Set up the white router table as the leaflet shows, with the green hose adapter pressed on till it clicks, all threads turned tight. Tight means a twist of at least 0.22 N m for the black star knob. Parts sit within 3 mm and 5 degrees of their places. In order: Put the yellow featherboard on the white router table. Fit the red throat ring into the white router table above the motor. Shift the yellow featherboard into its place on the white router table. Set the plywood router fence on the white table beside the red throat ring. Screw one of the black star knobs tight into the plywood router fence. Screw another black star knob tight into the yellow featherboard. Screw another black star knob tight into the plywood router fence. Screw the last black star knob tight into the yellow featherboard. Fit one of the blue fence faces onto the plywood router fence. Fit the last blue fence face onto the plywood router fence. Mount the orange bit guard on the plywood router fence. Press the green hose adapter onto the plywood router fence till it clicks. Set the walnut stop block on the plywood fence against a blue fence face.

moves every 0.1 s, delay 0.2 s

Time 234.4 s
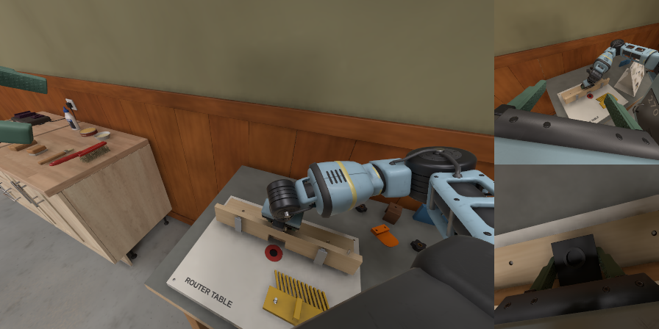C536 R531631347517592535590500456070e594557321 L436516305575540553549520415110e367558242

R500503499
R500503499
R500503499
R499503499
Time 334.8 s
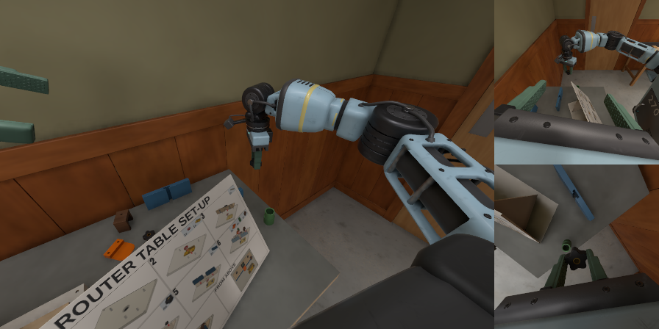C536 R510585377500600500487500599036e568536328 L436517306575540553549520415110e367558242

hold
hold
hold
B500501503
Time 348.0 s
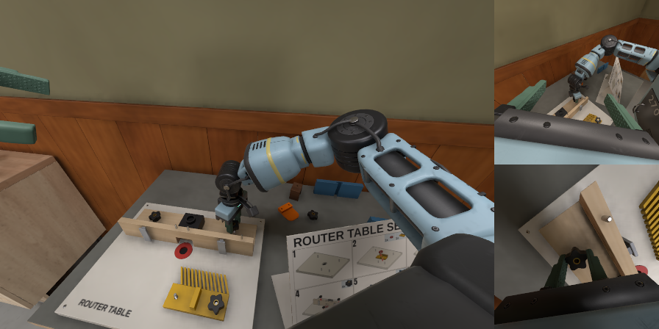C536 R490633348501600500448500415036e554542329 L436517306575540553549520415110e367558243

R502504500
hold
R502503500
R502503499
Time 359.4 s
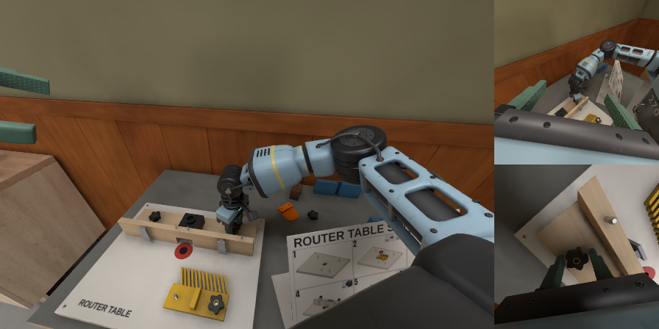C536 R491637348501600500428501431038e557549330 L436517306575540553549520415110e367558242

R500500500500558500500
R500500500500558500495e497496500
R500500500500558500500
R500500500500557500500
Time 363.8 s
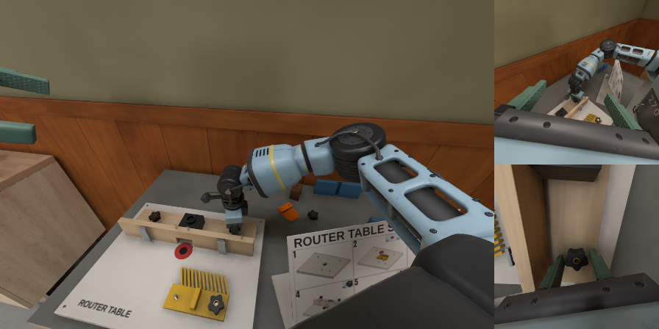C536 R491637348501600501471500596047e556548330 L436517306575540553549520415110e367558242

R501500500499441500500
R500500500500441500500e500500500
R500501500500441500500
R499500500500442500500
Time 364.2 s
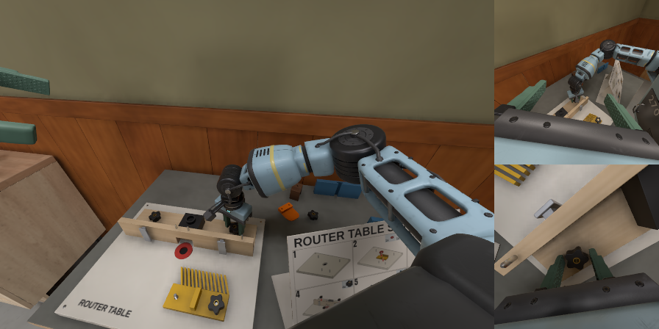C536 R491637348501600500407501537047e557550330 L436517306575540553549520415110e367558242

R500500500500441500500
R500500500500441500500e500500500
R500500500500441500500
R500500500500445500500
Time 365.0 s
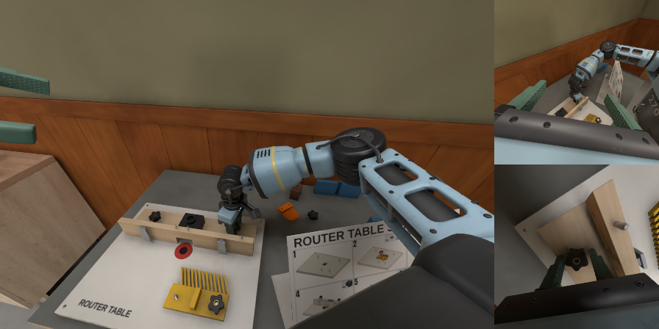C536 R491637348501600500458501409047e558551330 L436517306575540553549520415110e367558242

R500500500500504500488
R500500500500525500500
R500500500500547500500e498497500
R500500500500557500495
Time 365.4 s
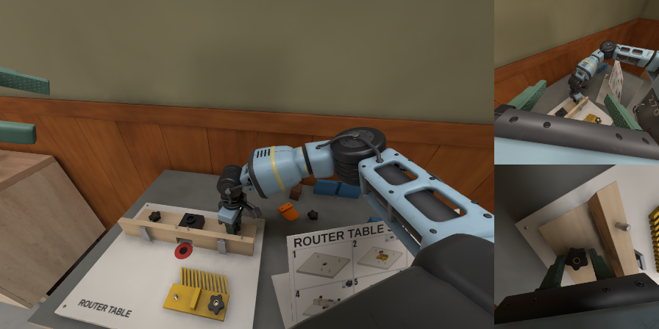C536 R491637348501600500453501412038e558551330 L436517306575540553549520415110e367558242

R500500500500559500500
R500500500500559500500
R500500500500558500500e498497500
R500500500500559500500
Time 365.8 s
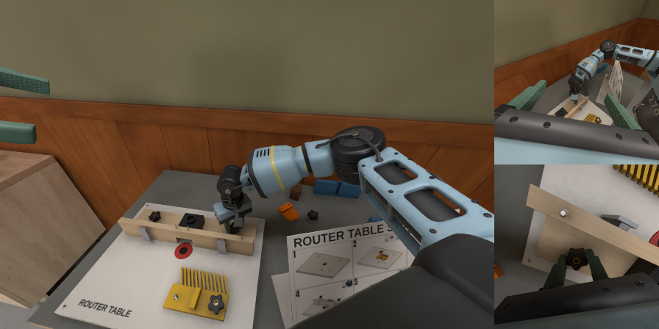C536 R491637348501600500403501477038e557550330 L436517306575540553549520415110e367558242

R500500500500559500500
R500500500500559500500
R500500500500559500500e498496500
R500500500501559500500
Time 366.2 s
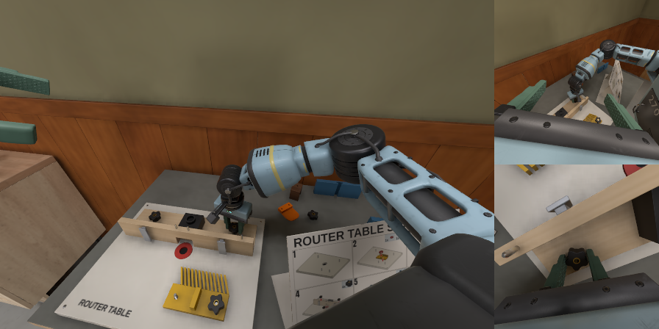C536 R491637348501600500421501561038e557550330 L436517306575540553549520415110e367558242

R500500500501559500500
R500500500500559500500
R500500500500559500500
R500500500501559500500e497495500
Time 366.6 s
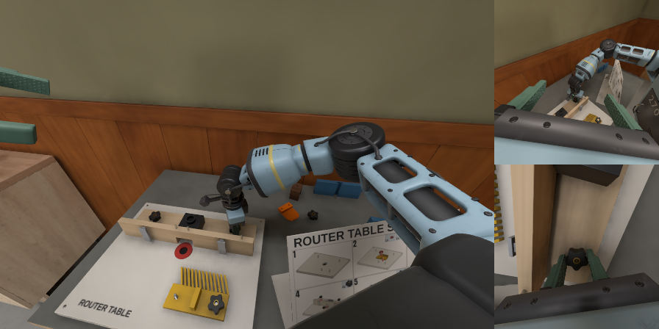C536 R491637348501600500498500600038e556549330 L436517306575540553549520415110e367558242

R500500500501559500500
R500500500500558500500
R500500500500559500500
R500500500501559500500e497495500
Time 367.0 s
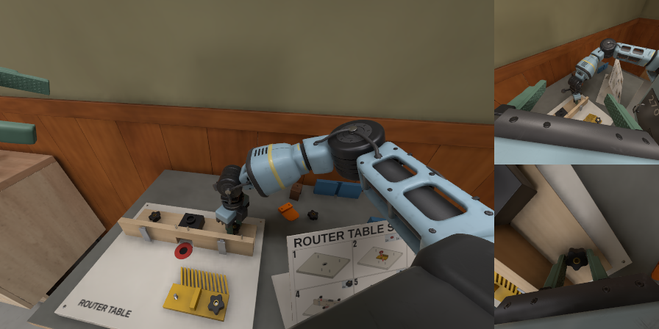C536 R491637348501600500576499565038e556547330 L436517306575540553549520415110e367558242

R500501500501558500500
R500501500500559500500
R500501500500559500500
R500501500500559500500e496494499
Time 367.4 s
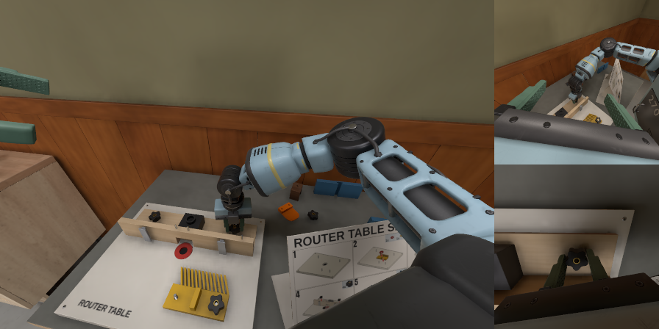C536 R491637348501600500598499482038e555546330 L436517306575540553549520415110e367558242

R500501500500559500500
R501501500500559500500
R501501500500554500500
R501501500500534500500
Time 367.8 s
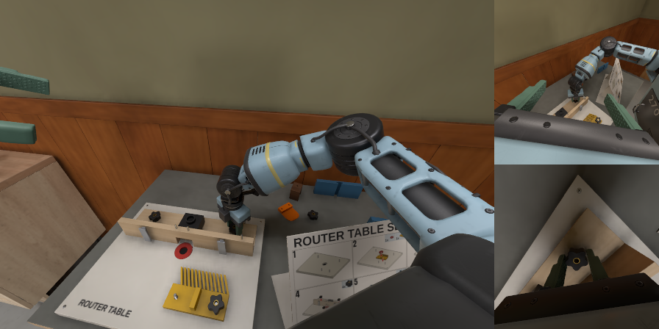C536 R491638348501600500547500412038e553544329 L436517306575540553549520415110e367558243

R500501500500512500500
R500501500500502500500
hold
R501501500500496500510
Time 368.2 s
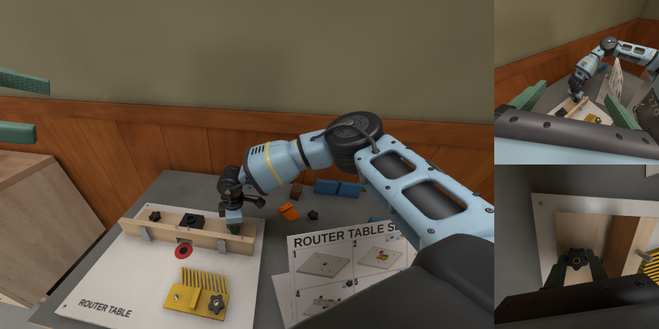C536 R491638348501600500508500400038e553543329 L436517306575540553549520415110e367558243

R501500500500475500509
R500500500500453500500
R499500501500443500500e501502500
R499500501500441500500
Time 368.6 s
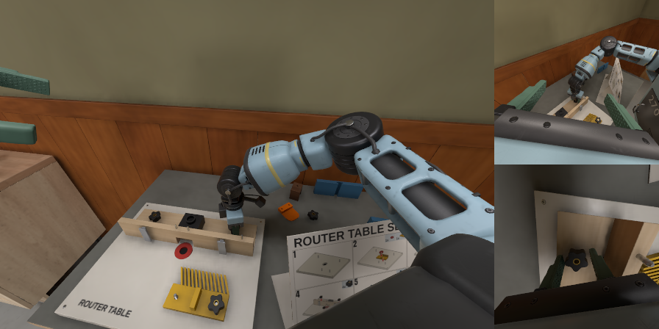C536 R491638348501600500532500405047e554544329 L436517306575540553549520415110e367558242

R499499500500441500500
R500500500500441500500
R501500500500441500500
R500500500500441500500
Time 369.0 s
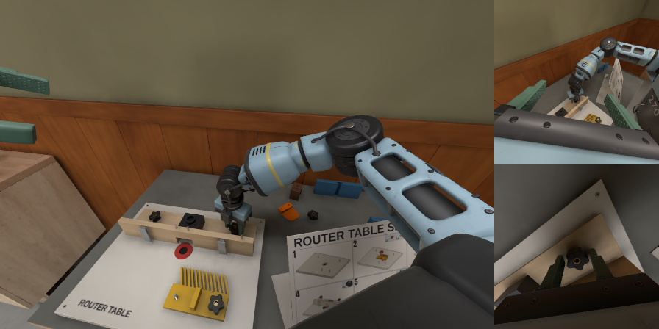C536 R491638348501600500594499465047e555546330 L436517306575540553549520415110e367558242

R499500500500442500500e500501500
R500500500500442500500
R500500500500441500500
R500500500500440500500
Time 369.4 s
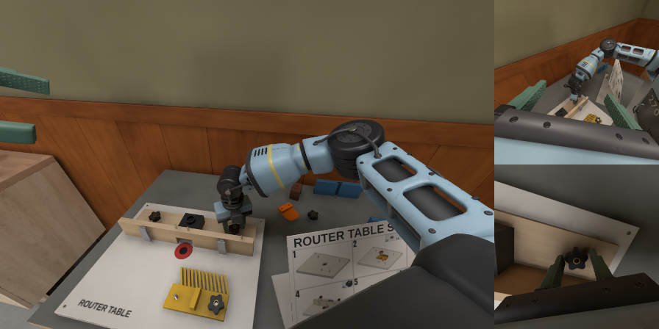C536 R491638348501600500586499551047e556547330 L436517306575540553549520415110e367558242

R500500500500441500500
R500500500500441500500e500500500
R500500500500442499500
R500500500500441499500
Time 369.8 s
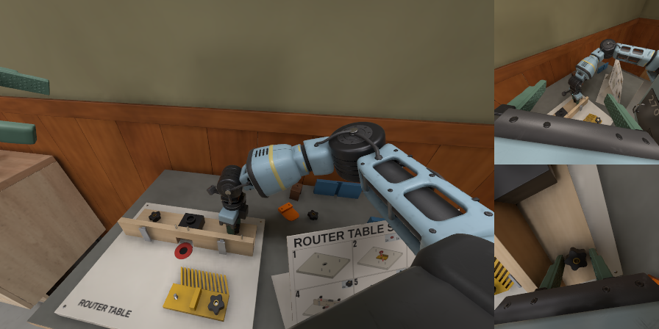C536 R491638348501600500514499599047e556549330 L436517306575540553549520415110e367558242

R500501500499441500500
R500500500499442500500
R500500500500442500500e500500500
R500500500500441500500
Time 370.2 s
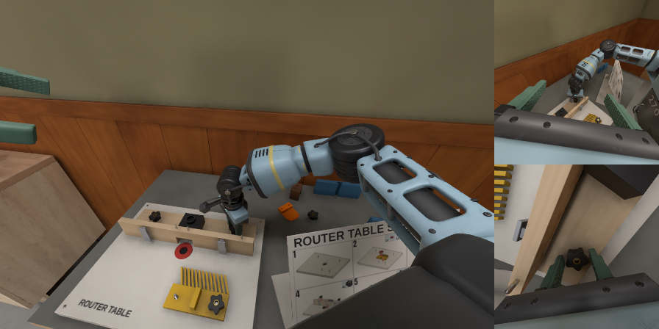C536 R491638348501600500432501573047e557550330 L436517306575540553549520415110e367558242

R500500500500441500500
R500500500500442500500
R500500500500441500500e499500500
R500500500500441500500
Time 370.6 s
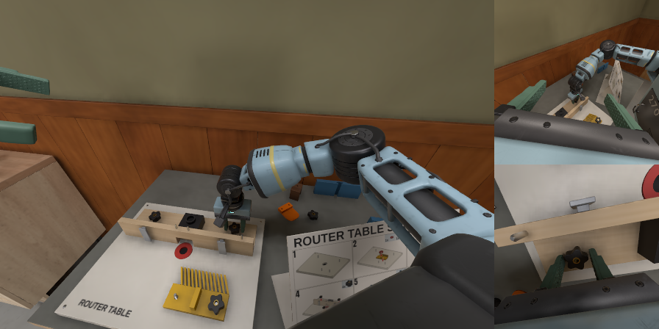C536 R491638349501600500400501494047e557551330 L436517306575540553549520415110e367558243

R499500500500441500500
R500501500500445499500
R500500500500466499500
R500499500500488500500
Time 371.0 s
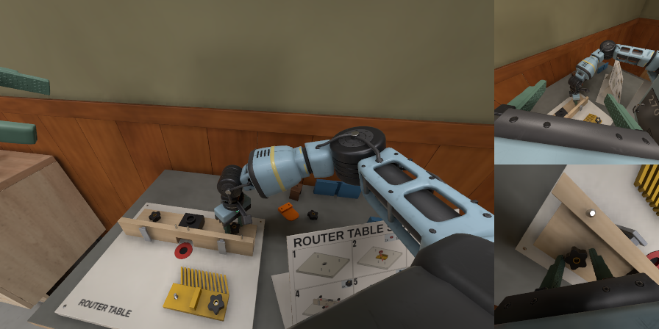C536 R491638349501600500442501419047e557551330 L436517306575540553549520415110e367558243

hold
R500500500
R500500500500505500488
R500500500500525500500
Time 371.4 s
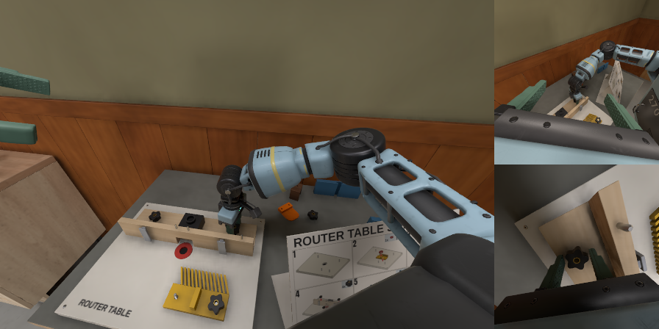C536 R491638349501600500459501409047e557551330 L436517306575540553549520415110e367558243

R500500500500547500500e498496501
R500500500500556500495
R500500500500559500500
R500500500500560500500
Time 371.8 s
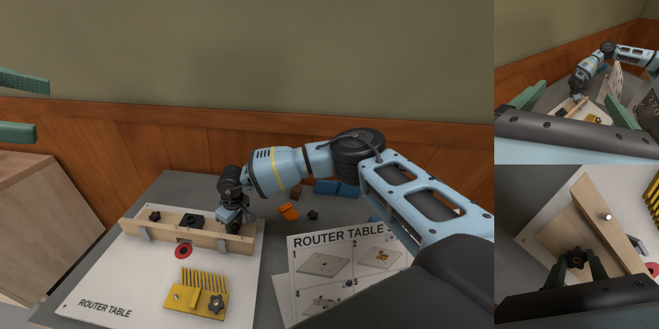C536 R491637348501600500422501437038e557550330 L436517306575540553549520415110e367558242

R500500500500559500500
R500500500500559500500e498496499
R500500500500559500500
R500500500500559500500
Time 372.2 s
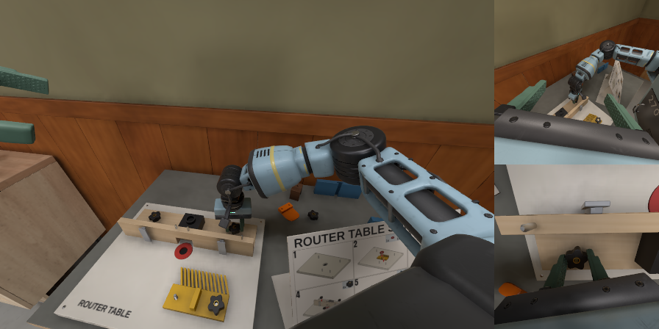C536 R491637348501600500402501521038e557550330 L436517306575540553549520415110e367558242

R500500500501559500500
R500500500501558500500
R499500500500558500500e498496500
R499501500501559500500
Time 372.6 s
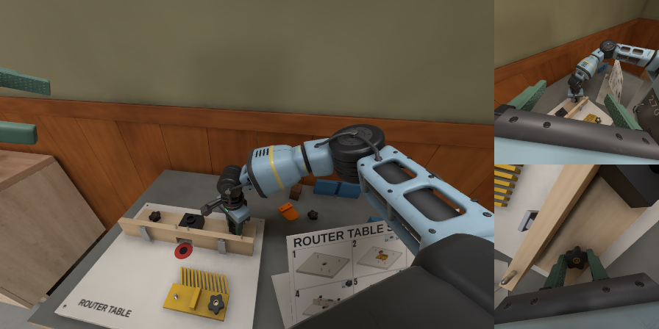C536 R491638348501600500455501589038e557550330 L436517306575540553549520415110e367558242

R500501500501559500500
R500501500501559500500
R500501500501559500500e498496500
R500501501501559500500
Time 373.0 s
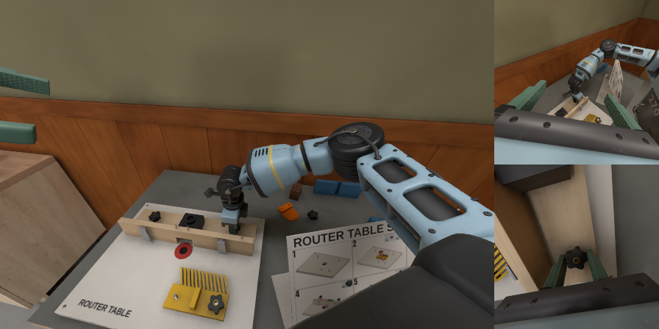C536 R491638348501600500541500591038e556548330 L436517306575540553549520415110e367558242

R500501501501558500500
R500501501501559500500
R500501501501559500500e496494500
R500501501501559500500
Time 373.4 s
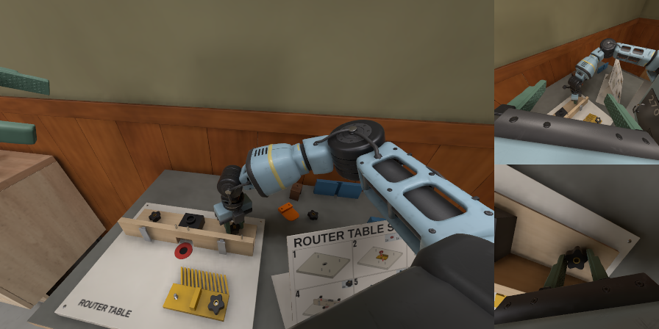C536 R491638348501600500597499526038e556547330 L436517306575540553549520415110e367558243

R500501501500559500500
R500501501500558500500
R501501501500558500500
R501501501500559500500e496494499
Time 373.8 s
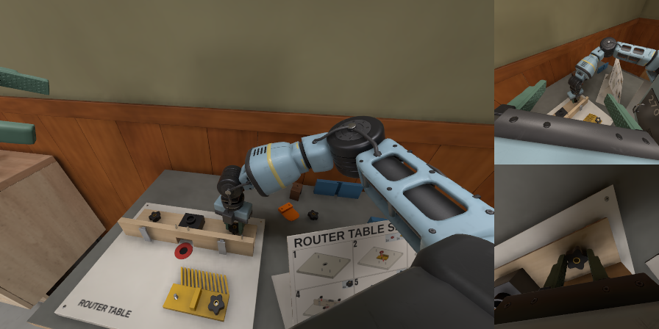C536 R491638348501600500581500441038e555545330 L436517306575540553549520415110e367558243

R501501501500555500500
R501501501500534500500
R501501500500513499500
hold
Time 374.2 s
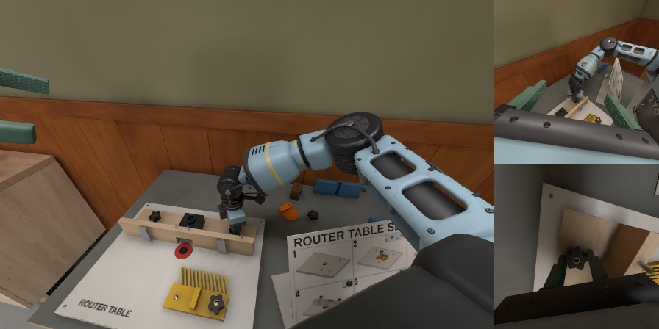C536 R491638348501600500513500401038e553543329 L436517306575539553549520415110e367558243

hold
R501501500500475500510
R501501500500450500509
R500500500500442500500
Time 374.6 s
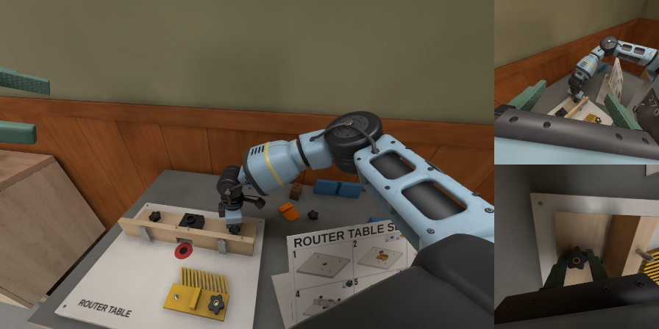C536 R491638348501600500512500401038e554544329 L436517306575540553549520415110e367558243

R500499501500441499500
R499500500500442499500
R499500500500441500500e501502500
R500500500500441500500
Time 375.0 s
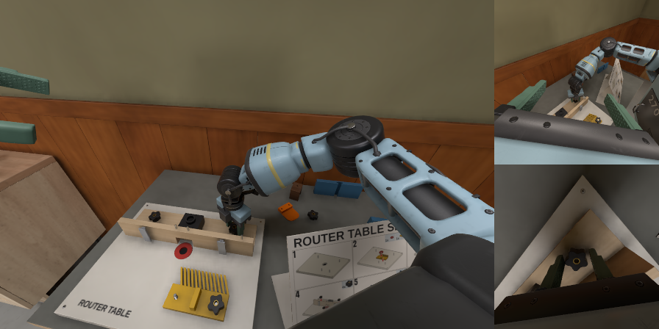C536 R491638348501600500584499446047e555546330 L436517306575540553549520415110e367558242

R500500500500441500500
R500501500499441500500
R500500500500441500500e501501500
R500500500500441500500
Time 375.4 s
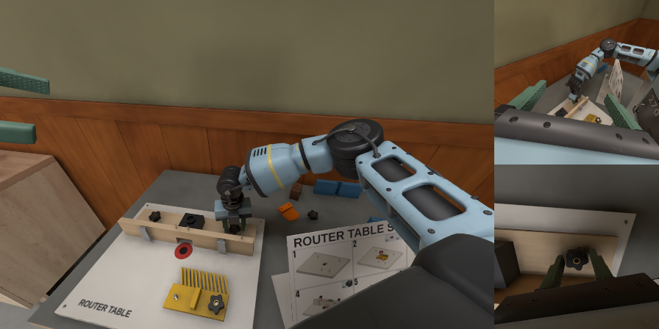C536 R491638348501600500595499531047e555548330 L436517306575540553549520415110e367558242

R500499500500442500500
R500500500500442500500
R500500500500441500500
R500500500500441500500e500500500
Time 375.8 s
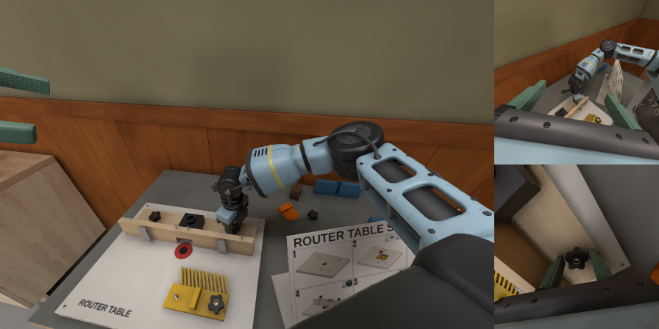C536 R491638349501600500536499593047e556549330 L436517306575540553549520415110e367558243

R500500500500441500500
R499500500500441500500
R500501500500441499500
R501500500500441499500
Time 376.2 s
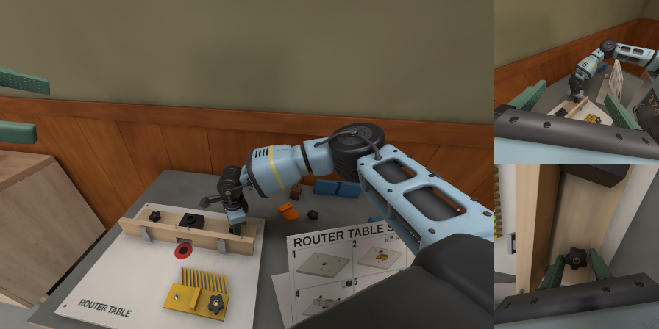C536 R491638349501600501450500587047e557550330 L436517306575539553549520415110e367558243

R500500500499442500500e500500500
R500500500499441500500
R500500500500441500500
R500500500500441500500
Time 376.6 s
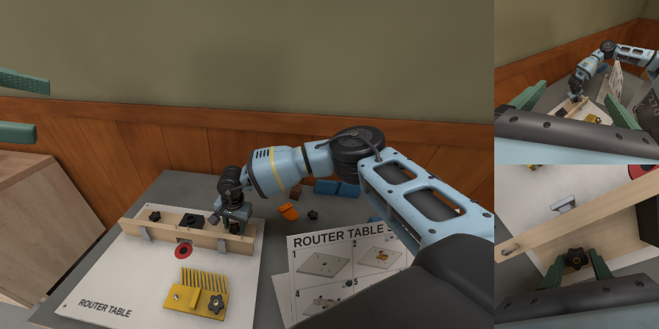C536 R491638349501600500401501516047e557550330 L436517306575540553549520415110e367558242

R500500500500441500500
R500500500500441500500e499499500
R499500500500446500500
R499500500500466500500
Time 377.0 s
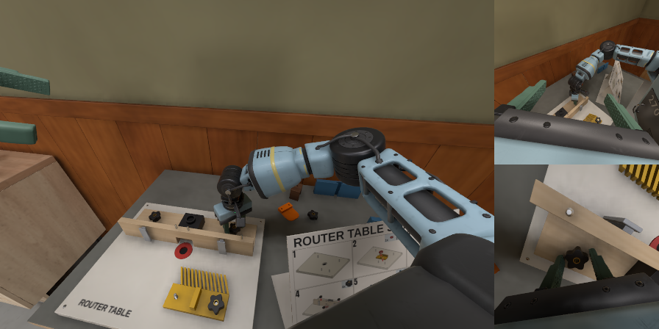C536 R491638349501600500425501433047e557551330 L436517306575540553549520415110e367558242

R500500500500487500500
hold
R500500500
hold
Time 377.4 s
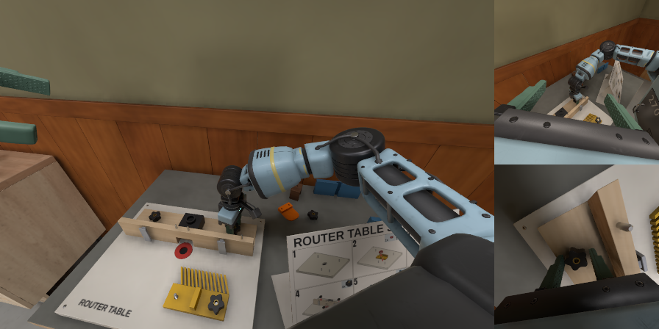C536 R491638349501600500459500409047e557551330 L436517306575540553549520415110e367558242

hold
hold
R500500499
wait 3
R500500500500524500487
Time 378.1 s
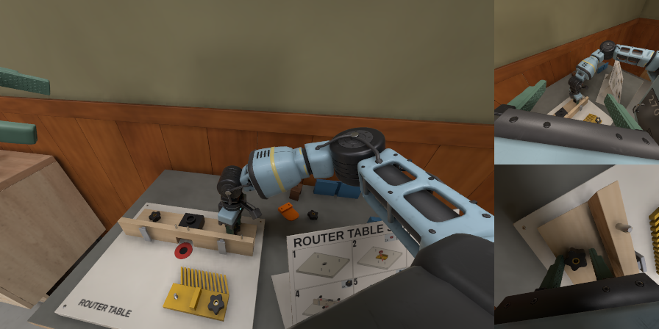C536 R491638348501600500459500409047e557551330 L436517306575540553549520415110e367558243

R500501500500547500500
R500501500500555500500
R500501499500555500500e497497501
R500501499500556500494
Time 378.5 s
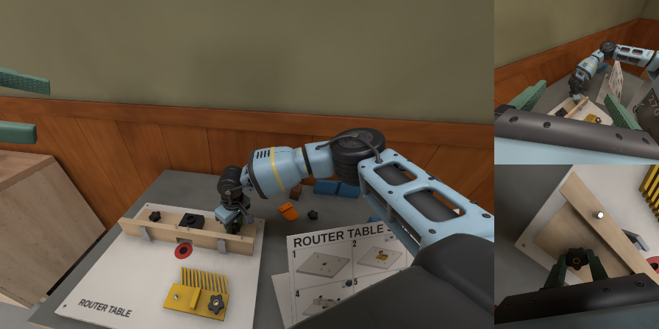C536 R491638349501600500417501444037e557551330 L436517306575540553549520415110e367558242

R500501499500556500500
R500501499500556500500
R500501499500556500500
R500501499500555500500e498497500
